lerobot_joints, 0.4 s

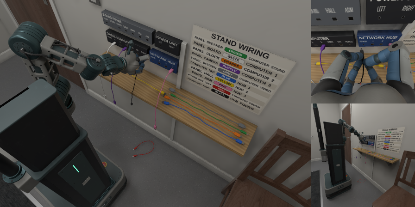R joints 109 38 -3 134 -46 8 102, -155 -553 976, 4 -83 -56, -70 37 -60, 8, tips 0 -13 158, 21 0 124, 0 13 160, -16 0 159. Torso joints 492. Base. Camera -701 50 1693, 36 -49 -80, -80 -60 0
{"j1.pos": 108.6, "j2.pos": 37.7, "j3.pos": -3.4, "j4.pos": 134.3, "j5.pos": -46.0, "j6.pos": 8.3, "j7.pos": 102.2, "grip.pos": 5, "thumb_x.pos": 0.0, "thumb_y.pos": -13.5, "thumb_z.pos": 157.9, "index_x.pos": 20.7, "index_y.pos": 0.0, "index_z.pos": 124.4, "middle_x.pos": 0.0, "middle_y.pos": 13.3, "middle_z.pos": 159.9, "ring_x.pos": -15.8, "ring_y.pos": 0.0, "ring_z.pos": 159.3, "t1.pos": 492.3, "forward.pos": 0.0, "left.pos": 0.0, "turn_left.pos": 0.0}

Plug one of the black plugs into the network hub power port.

{"j1.pos": 104.4, "j2.pos": 35.5, "j3.pos": 8.0, "j4.pos": 130.3, "j5.pos": -39.9, "j6.pos": 0.7, "j7.pos": 100.5, "grip.pos": 0, "thumb_x.pos": 0.0, "thumb_y.pos": -14.0, "thumb_z.pos": 158.1, "index_x.pos": 20.8, "index_y.pos": 0.0, "index_z.pos": 124.5, "middle_x.pos": 0.0, "middle_y.pos": 6.2, "middle_z.pos": 156.7, "ring_x.pos": -11.3, "ring_y.pos": 0.0, "ring_z.pos": 157.4, "t1.pos": 492.4, "forward.pos": 0.0, "left.pos": 0.0, "turn_left.pos": 0.0}
